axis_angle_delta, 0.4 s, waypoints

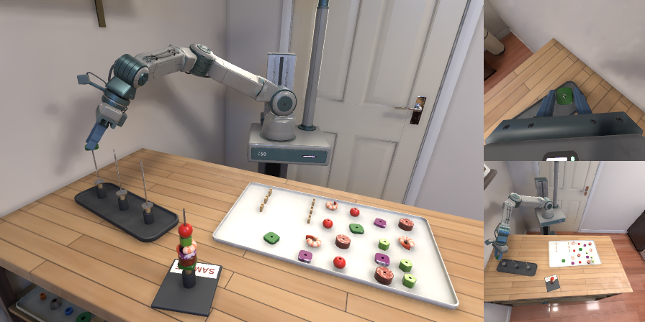R 579 -543 183, 29 -49 -82, -86 -51 0, 36. Camera 1259 -88 471, -90 -5 -42, -7 100 3

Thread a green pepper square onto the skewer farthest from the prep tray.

position: 0.0 0.0 -6.1; rotation: -0.66 -0.66 0.36 0.1; gripper: 3.5
